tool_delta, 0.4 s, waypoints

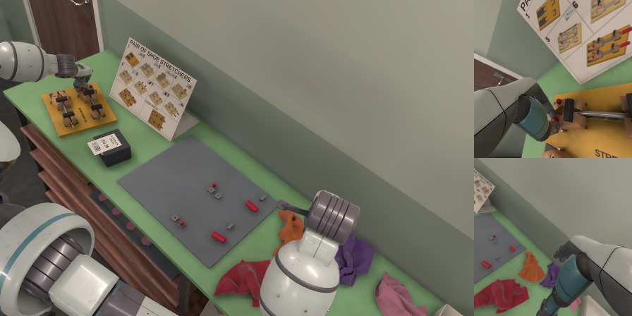R 300 845 544, 0 100 0, 47 0 88, 119, tips 21 -14 152, 30 130 154, 6 130 155. L -570 1232 1472, -30 94 15, -34 4 -94, 1, tips 22 -43 153, 24 -73 155, 9 -56 79. Base. Camera 1303, 9 74 67, 99 -13 0

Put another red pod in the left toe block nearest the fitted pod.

R500501500 L500500501499500500501t500501500i500499500m500500500 B500500500
